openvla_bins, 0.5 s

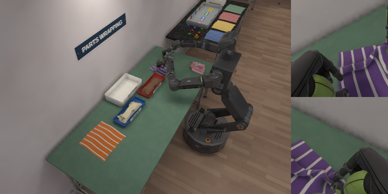R 198 -403 2229, -14 84 53, -86 -37 36, 0, tips 16 37 125, 18 52 126, 6 45 63, -10 43 57, -22 42 52. L 161 -302 2097, 14 52 84, 86 36 -37, 7, tips 15 -31 124, 15 -63 125, 7 -44 74, -10 -40 66, -21 -39 59. Base. Camera 1407, -1 -69 -73

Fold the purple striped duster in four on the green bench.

126 137 140 128 128 128 0 128 128 128 128 128 128 128 128 128 128 128 128 128 128 128 136 140 127 124 126 130 0 128 123 128 128 131 128 128 128 128 128 128 128 128 129 129 128 128 128
